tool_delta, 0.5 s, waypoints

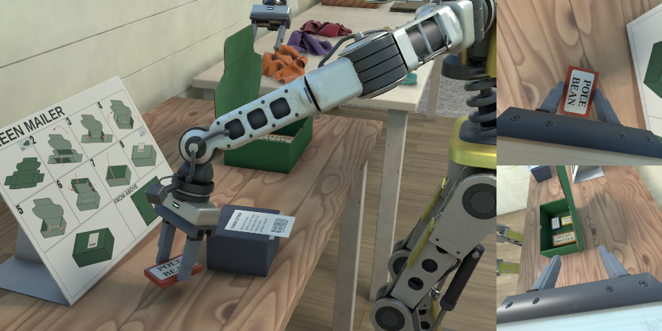R 47 383 1720, -21 71 -67, -95 1 31, 69. L -121 559 863, -24 95 -20, -65 0 76, 53. Base. Camera 612, 0 40 92, 100 0 0

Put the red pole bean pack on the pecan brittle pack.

R500500500 L464555408506499483499
